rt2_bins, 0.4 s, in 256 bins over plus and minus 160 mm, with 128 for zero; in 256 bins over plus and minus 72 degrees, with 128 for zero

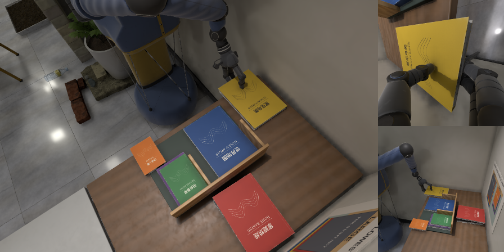R 670 190 18, 63 1 -77, -77 0 -63, 36, tips 0 -26 175, 15 33 176, -15 33 176. Base. Camera 1161 -303 992, -41 16 -90, 55 83 -10

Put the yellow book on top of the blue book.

0 125 128 132 128 125 128 252 128 128 128 128 128 128 128 128 128 128 128 128
